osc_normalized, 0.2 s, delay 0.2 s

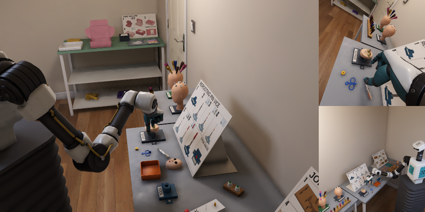R 532 -288 115, 6 5 -100, 97 24 7, 34, tips 15 13 125, 15 80 126, 6 43 74, -10 40 66, -21 39 59. Base. Camera -492 -878 778, 80 42 -42, 45 -89 -4

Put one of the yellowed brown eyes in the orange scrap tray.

[0.076, 0.033, -0.001, 0.009, 0.019, -0.220, 0.69, 0.000, 0.025, 0.000, 0.000, -0.002, 0.001, 0.000, 0.000, 0.000, 0.000, 0.000, 0.000, 0.000, 0.000, 0.000, 0.000, 0.000, 0.000]
